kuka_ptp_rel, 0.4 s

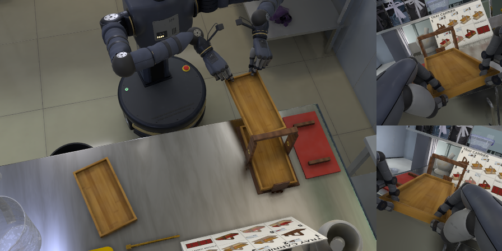R joints 113 11 -90 112 45 -81 116, 512 122 967, 42 39 -82, 90 -7 43, 0, tips 17 40 123, 16 58 125, 7 45 63, -10 43 56, -22 42 51. L joints 102 78 -80 127 71 -46 60, 519 217 968, 37 -45 -82, -90 6 -44, 0, tips 17 -40 123, 16 -57 126, 7 -45 63, -10 -43 56, -22 -42 51. Torso joints 466. Base. Camera 1361 -468 2396, -44 21 -87, 41 91 1

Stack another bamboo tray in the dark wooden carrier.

R: PTP_REL {A1 -0.46, A2 1.21, A3 -1.15, A4 -0.20, A5 -2.87, A6 1.30, A7 -0.78}
R: GRIP(0.4)
L: PTP_REL {A1 -1.49, A2 -1.75, A3 -0.27, A4 -0.88, A5 -4.75, A6 2.17, A7 2.44}
